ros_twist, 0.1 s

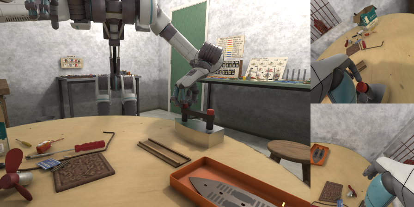R 612 -211 423, 0 0 -100, 100 0 0, 119, tips 21 -14 152, 30 130 154, 6 130 155. L 546 259 116, -2 1 -100, -37 93 2, 19, tips 24 -29 133, 26 -83 134, 9 -55 79. Base. Camera 1236 -54 291, -95 25 -21, 25 97 0

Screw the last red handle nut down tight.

right_twist: {linear: {x: 0.000, y: 0.000, z: 0.000}, angular: {x: 0.00, y: 0.00, z: 0.00}}
right_gripper: {position: 0.119}
right_thumb: {thumb_x: 0.000, thumb_y: 0.000, thumb_z: 0.000}
right_index: {index_x: 0.000, index_y: 0.000, index_z: 0.000}
right_middle: {middle_x: 0.000, middle_y: 0.000, middle_z: 0.000}
left_twist: {linear: {x: -0.006, y: 0.010, z: -0.004}, angular: {x: 0.02, y: -0.03, z: 1.86}}
left_gripper: {position: 0.018}
left_thumb: {thumb_x: -0.003, thumb_y: -0.013, thumb_z: 0.000}
left_index: {index_x: 0.000, index_y: 0.000, index_z: 0.000}
left_middle: {middle_x: 0.000, middle_y: 0.007, middle_z: 0.020}
cmd_vel: {linear: {x: 0.000, y: 0.000}, angular: {z: 0.00}}
